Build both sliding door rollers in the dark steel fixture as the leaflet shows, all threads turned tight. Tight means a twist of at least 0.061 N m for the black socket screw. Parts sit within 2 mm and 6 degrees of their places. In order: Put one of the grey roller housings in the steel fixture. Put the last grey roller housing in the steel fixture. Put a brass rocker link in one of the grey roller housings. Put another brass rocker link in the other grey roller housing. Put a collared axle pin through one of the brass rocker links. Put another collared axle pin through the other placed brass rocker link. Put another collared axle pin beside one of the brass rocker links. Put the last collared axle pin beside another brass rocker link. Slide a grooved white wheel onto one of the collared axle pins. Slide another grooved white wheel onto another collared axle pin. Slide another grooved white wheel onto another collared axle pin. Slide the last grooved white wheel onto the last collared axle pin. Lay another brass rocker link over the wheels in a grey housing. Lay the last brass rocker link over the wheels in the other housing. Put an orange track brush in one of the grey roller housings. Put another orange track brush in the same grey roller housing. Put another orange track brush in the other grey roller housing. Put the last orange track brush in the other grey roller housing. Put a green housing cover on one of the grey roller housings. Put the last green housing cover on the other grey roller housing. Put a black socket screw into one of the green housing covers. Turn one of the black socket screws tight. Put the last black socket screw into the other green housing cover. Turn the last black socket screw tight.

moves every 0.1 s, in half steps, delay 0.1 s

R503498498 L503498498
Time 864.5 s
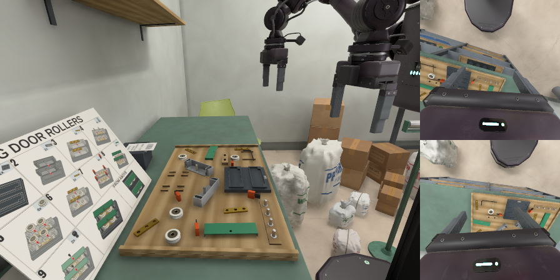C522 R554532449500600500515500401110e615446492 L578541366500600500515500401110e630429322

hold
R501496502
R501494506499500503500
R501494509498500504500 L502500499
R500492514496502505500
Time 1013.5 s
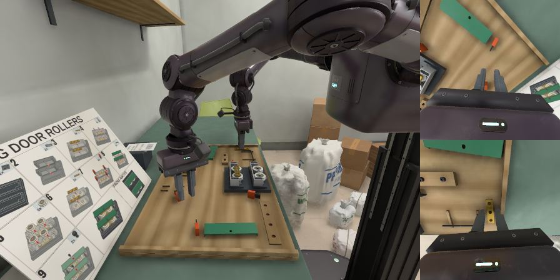C522 R530599469500600500497500600023e571496520 L482585364500600500415500448018e534490317

hold
hold
R503498498498500501477
hold
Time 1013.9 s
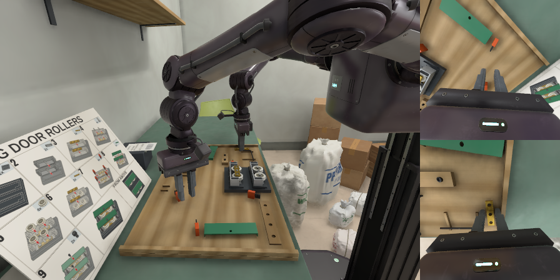C522 R530600469500600500497500600023e571497520 L482585364500600500415500448018e534490317

R502498499500500500500
hold
hold
hold
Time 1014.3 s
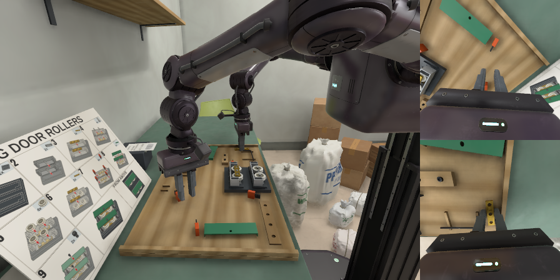C522 R530600469500600500497500600016e571497520 L482585364500600500415500448018e534490317

hold
hold
R502478499
R502456496500498500500
R503436479500488500500
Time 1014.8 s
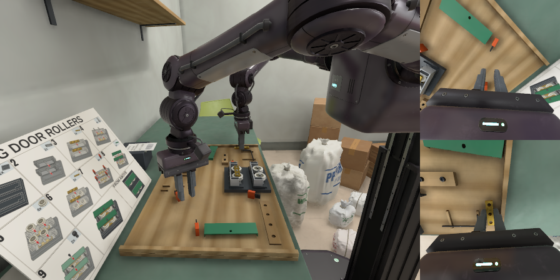C522 R530597469500600500497500600016e572497520 L482585364500600500415500448018e534490317

R507432458500474500500
R508456429502454499500
R508484403502438499500e426474442
R508498391500432500500e421476429
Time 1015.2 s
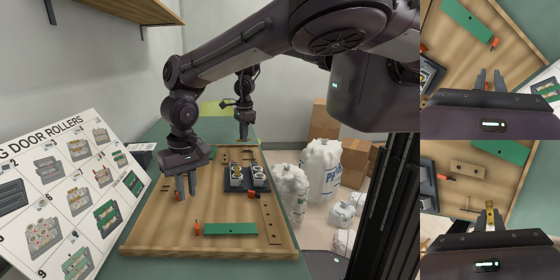C522 R531586457500600500470500595016e568491517 L482585364500600500415500448018e534490317

R510498390500430500500e426482426
R513498393500430500500e432486420
R515498394497432499500e440488415
R513498396497432499500
